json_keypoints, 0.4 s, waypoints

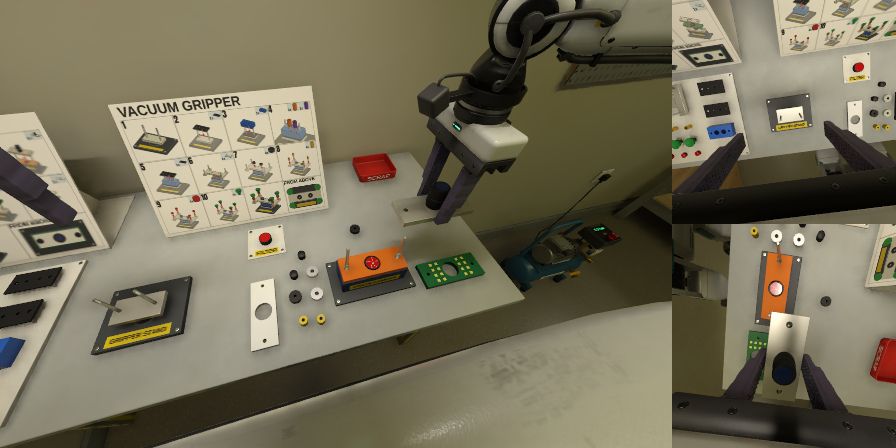R 381 -265 987, 0 1 -100, 100 -1 0, 56. L 401 331 1084, 0 0 -100, 0 -100 0, 128. Base. Head -14 51. Camera 144 -19 1287, 61 -15 -78, -24 -97 0
{"right": {"points": [380.3, -265.8, 1107.2, 342.7, -264.5, 987.2, 418.4, -264.9, 987.3]}, "left": {"points": [400.6, 330.7, 1203.9, 400.7, 256.6, 1083.9, 400.7, 404.6, 1083.8]}, "base": [0.0, 0.0, 0.000], "head": [-0.247, 0.890]}

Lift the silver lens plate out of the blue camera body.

{"right": {"points": [396.8, -325.5, 1036.0, 364.4, -325.7, 915.9, 429.9, -326.1, 916.1]}, "left": {"points": [400.7, 330.7, 1203.3, 400.7, 256.7, 1083.3, 400.7, 404.7, 1083.3]}, "head": [-0.247, 0.887]}
